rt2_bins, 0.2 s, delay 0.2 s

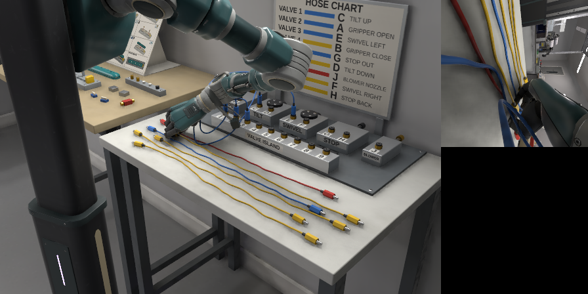R 387 33 1, 23 65 -72, -95 33 -1, 2, tips 17 34 106, 18 59 107, 6 44 70, -10 40 62, -21 39 56. Base. Camera -656 -643 600, 79 39 -46, 43 -90 -2

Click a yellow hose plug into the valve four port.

0 128 128 134 128 128 128 255 128 129 128 128 128 128 128 128 127 128 128 127 128 128 127 128 128 128
